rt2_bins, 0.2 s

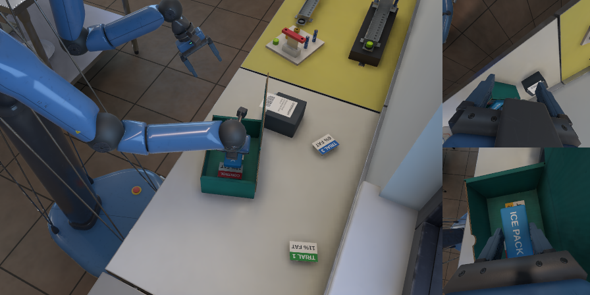R 563 -20 925, 0 44 -90, 100 -1 0, 54. L 432 269 1001, 49 -9 -87, 79 47 40, 89. Base. Camera 613 -728 1900, -8 59 -81, 99 13 0

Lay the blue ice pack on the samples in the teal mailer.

0 128 129 108 128 128 128 123 128 128 128 128 128 128 14 128 128 128
